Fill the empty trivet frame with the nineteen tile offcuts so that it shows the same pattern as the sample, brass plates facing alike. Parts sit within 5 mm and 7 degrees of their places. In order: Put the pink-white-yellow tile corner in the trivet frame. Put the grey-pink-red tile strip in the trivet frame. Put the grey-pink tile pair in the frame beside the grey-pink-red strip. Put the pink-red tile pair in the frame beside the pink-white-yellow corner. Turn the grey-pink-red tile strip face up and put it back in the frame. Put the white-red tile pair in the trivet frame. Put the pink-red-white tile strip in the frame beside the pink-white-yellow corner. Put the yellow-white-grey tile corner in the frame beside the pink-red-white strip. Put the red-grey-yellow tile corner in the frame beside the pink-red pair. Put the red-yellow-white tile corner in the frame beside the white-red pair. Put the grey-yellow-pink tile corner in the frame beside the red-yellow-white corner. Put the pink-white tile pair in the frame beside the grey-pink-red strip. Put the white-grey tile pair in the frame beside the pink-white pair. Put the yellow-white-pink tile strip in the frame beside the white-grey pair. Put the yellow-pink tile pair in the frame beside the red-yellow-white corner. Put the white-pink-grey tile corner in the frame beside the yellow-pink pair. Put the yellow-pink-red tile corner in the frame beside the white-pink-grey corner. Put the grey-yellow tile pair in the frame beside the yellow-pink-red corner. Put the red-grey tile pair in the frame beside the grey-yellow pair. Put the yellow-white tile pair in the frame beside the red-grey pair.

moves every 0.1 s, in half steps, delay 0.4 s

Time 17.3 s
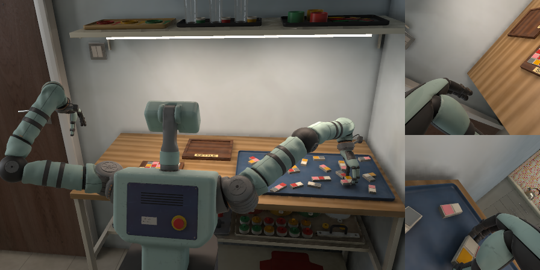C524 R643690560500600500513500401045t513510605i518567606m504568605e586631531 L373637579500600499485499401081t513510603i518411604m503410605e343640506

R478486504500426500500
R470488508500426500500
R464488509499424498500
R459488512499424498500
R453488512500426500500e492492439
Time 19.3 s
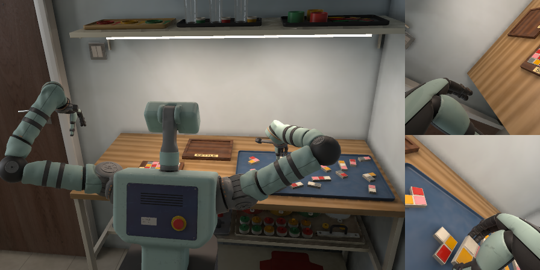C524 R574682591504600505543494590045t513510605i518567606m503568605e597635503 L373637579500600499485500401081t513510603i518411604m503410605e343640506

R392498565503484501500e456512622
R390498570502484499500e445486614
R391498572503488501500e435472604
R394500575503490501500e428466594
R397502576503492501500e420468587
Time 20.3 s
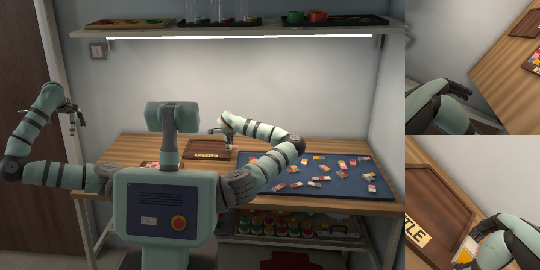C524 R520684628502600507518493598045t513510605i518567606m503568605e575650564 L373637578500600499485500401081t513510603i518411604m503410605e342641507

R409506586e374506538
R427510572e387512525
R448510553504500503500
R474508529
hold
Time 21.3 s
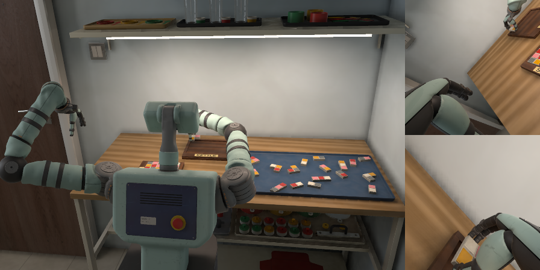C524 R482688662502600509514491599045t513510605i518567606m503568605e531649581 L373637579500600499485500401081t513510603i518411604m503410605e343641507

R505518497
R504516498
hold
R499500498
hold
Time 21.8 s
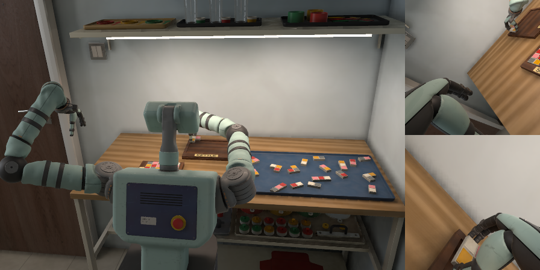C524 R482691662500600510514490599045t513510605i518567606m503568605e533652582 L373637579501600499485500401081t513510603i518411604m503410605e343641507

R499496498
R500496500
hold
hold
hold
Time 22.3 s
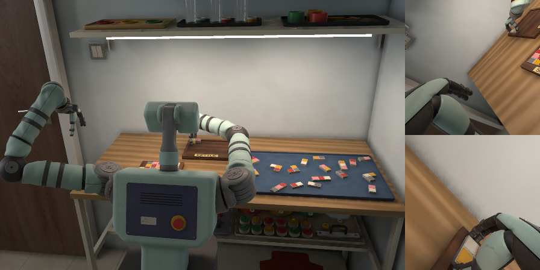C524 R482693663500600510514491599045t513510605i518567606m503568605e532653582 L373637579500600499485500401081t513510603i518411604m503410605e343641507

hold
R503496496
R504496496
hold
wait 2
Rt501506500i500497500m500498500
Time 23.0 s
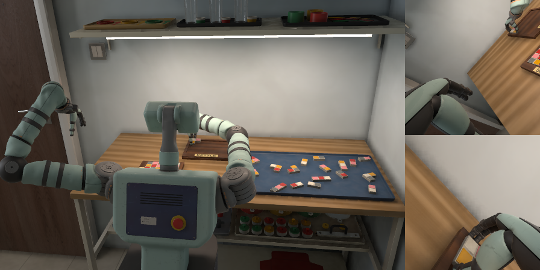C524 R482693663500600510514491599045t513510605i518567606m503568605e532653582 L373637579500600499485500401081t513510603i518411604m503410605e343641507

Rt500501500i500499500m500499500
Rt500499500i500501500m500501500
Rt500498500i500502500m500502500
Rt500498500i500502500m500503500
Rt500497500i500503500m500503500
Rt500497500i500504500m500504500
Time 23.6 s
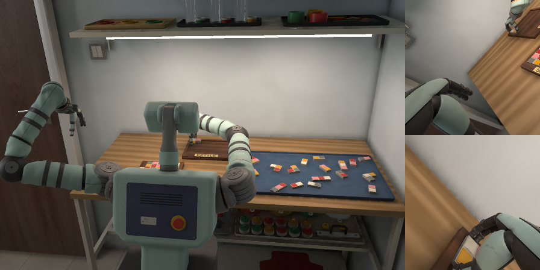C524 R482693663500600510514491599047t513509605i518568606m503568605e532653582 L373637579500600499485500401081t513510603i518411604m503410605e343641507

R504496498
hold
hold
R501494497
R501490497
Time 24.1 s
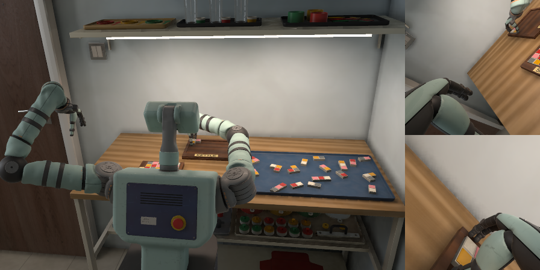C524 R482693663500600510514491599055t513505605i518573606m503573605e532653582 L373637579500600499485500401081t513510603i518411604m503410605e343641507

R510482488500506500500
R528470475500520500500
R549464455498536501500
R572466433496552502500e545446482
R589474418496564500500e547436474
R594480411496568500500
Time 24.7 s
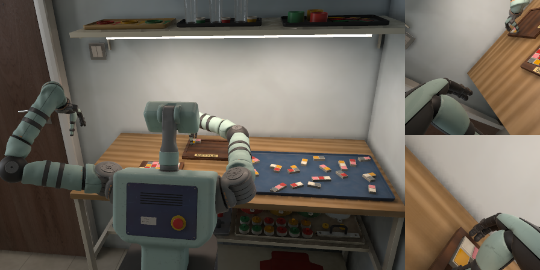C524 R484690662500600510518491598056t513505605i518573606m503573605e535649581 L373637579500600499485499401081t513510603i518411604m503410605e343641507

R592486407496568500500
R591490405496568500500
R590490406496566502500
R587492405496564502500
R587494401494564501500
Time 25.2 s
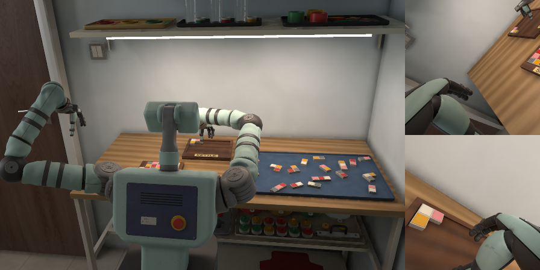C524 R505684641503600507565493575056t513505605i518573606m503574605e549634573 L373637578501600499485500401081t513510603i518411604m503410605e342641507

R586496399495564503500e545468455
R584498400496562502500e547470450
R583498398496560502500
R582500399496560502500
R581500397496560502500e556496438
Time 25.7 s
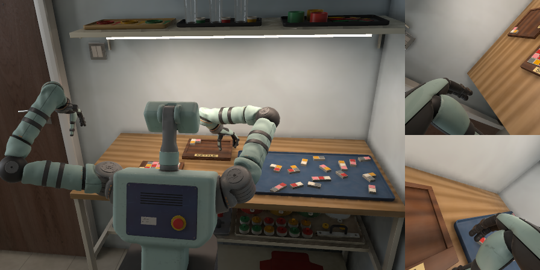C524 R528682615504600503597496524056t513505605i518573606m503574605e564625562 L373637579501600499485500401081t513510603i518411604m503410605e342641507

R580502396498558501500
R577504395498556501500
R576508393498556501500
R576510393498556501500
R566514404498550501500
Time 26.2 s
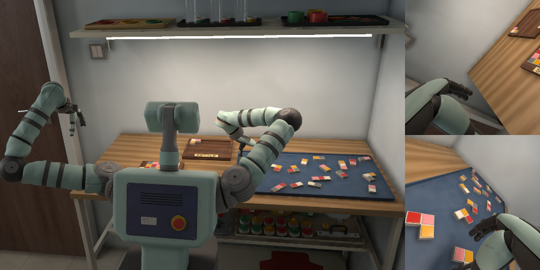C524 R550683587502600501595499468056t513505605i518573606m503574605e581623543 L373637579501600499485500401081t513510603i518411604m503410605e342641507

R549520424498538501500
R533518450498524501500
R515506477
hold
hold
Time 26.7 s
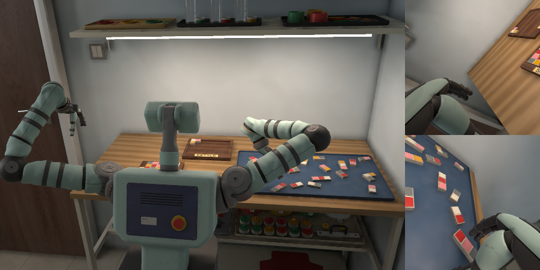C524 R569686560500600501568501427056t513505605i518573606m503574605e596632517 L373637578500600500485500401081t513510603i518411604m503410605e342641507

hold
hold
R498506496500502500500t500502500i500499500m500498500
R496514497t500508500i500494500m500492500
R496514497t500512500i500489500m500488500
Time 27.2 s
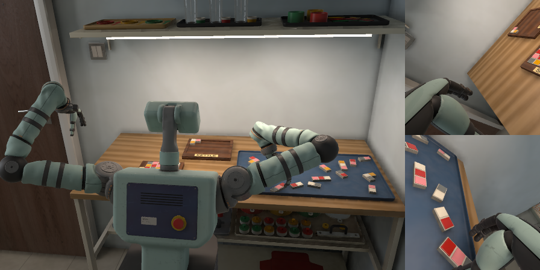C524 R572688556500600500563500422056t513505605i518573606m503574605e597634514 L373637579500600499485499401081t513510603i518411604m503410605e342641507

R499512498i500489500m500493500
R501518497t500504500i500498500m500499500
R501522497t500499500i500498500m500498500
R501512497t500499500i500497500m500499500
Rt500504499i500494499m500497499
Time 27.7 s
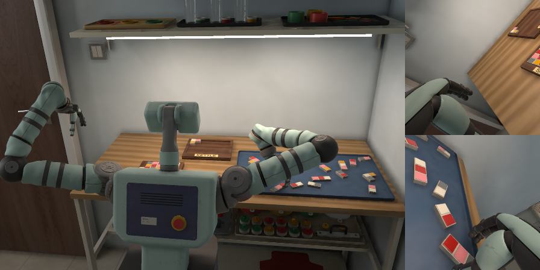C524 R571691555500600500562500422040t513513605i518566606m503565606e597635516 L373637579500600499485500401081t513510603i518411604m503410605e342641507

R499498498t500502500i500499500m500498500
Rt500503500i500499500m500498500
Rt500501500i500502500
hold
R501496497
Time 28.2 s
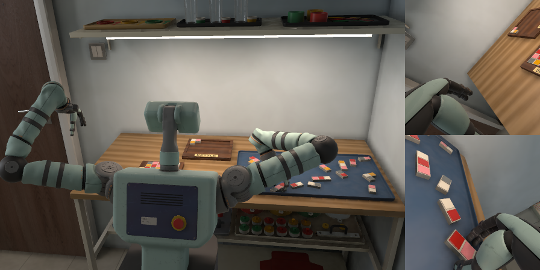C524 R571695555500600500562500422032t513516604i518559605m503562605e597636517 L373637579500600499485500401081t513510603i518411604m503410605e342641507

Rt499504500i500495500m500495500
Ri500495500
Rt500504500i500495500m500495500
Rt500504500i500495500m500495500
Rt501500500i500499500m500499500
Rt500504499i500498499m500499499
Rt501509498i500496499m500498499
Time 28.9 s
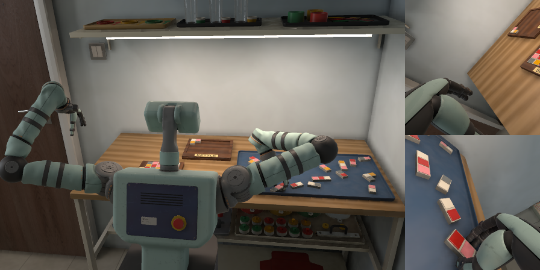C524 R571695555500600500562500422024t513521604i518557605m504557605e597636516 L373637579500600499485500401081t513510603i518411604m503410605e342641507

Rt500510498i500495499
R501492497t500510498i500494499m500497499
R501484497i499493498m500496499
R496474509500498500500
R487464529499494498500t501509498
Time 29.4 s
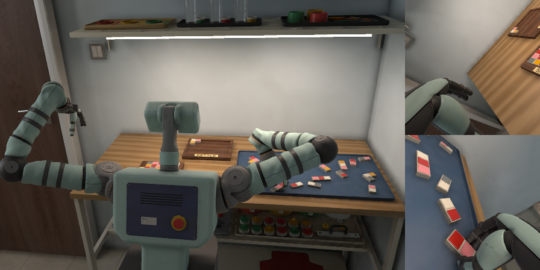C524 R571695555500600500562500422021t513522604i518556605m503556605e597636516 L373637579500600499485500401081t513510603i518411604m503410605e342641507

R477460556498488496500
R462464586496482497500
R451472605496478497500
R445478610498474496500
R443482609498474496500
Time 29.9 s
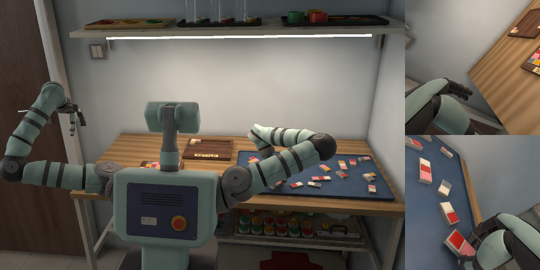C524 R569689560501600500565499424020t512523604i517555605m503555605e594631523 L373637578500600500485500401081t513510603i518411604m503410605e342641507

R442486607498474496500
R439490606500472496500
R435494604500470496500
R433496603500468496500
R429498600500468496500
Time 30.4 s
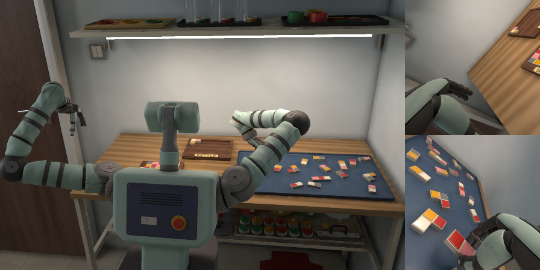C524 R556683590505600496580493440020t513522604i517555605m503555605e573622551 L373637579500600499485499401081t513510603i518411604m503410605e342641507

R425504596500468496500
R421508593502466495500
R429516578502470495500
R446524554503476496500
R469520531502484499500
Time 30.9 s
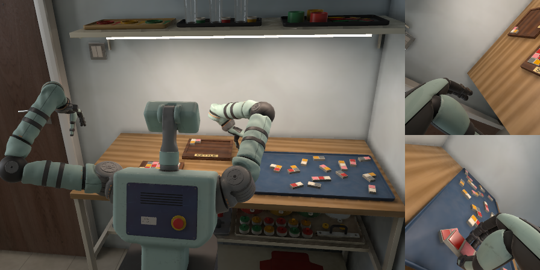C524 R537683619511599495593488466020t513522604i517555605m503555605e545624570 L373637579500600499485500401081t513510603i518411604m503410605e342641507

R490508512
hold
hold
R501498497502500499500
hold
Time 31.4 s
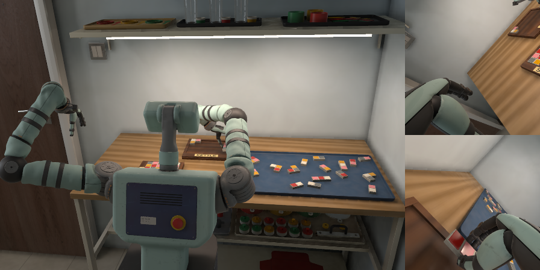C524 R522688635515599497598485486020t513522604i517555605m503555605e529632576 L373637579500600499485500401081t513510603i518411604m503410605e342641507

hold
R504508498499498503500
R502518499
R502518499
R502514499
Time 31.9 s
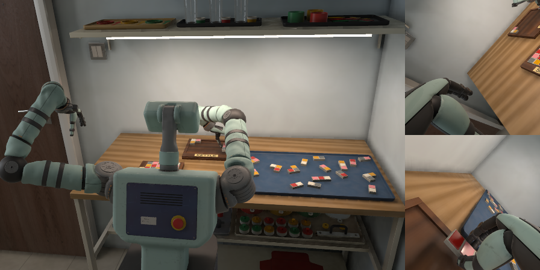C524 R522688636515599498598485486020t513522604i517555605m503555605e529632576 L373637579500600499485500401081t513510603i518411604m503410605e342641506

R503506496t500510498
R504500494
R504496494
R504496494498500501500
hold
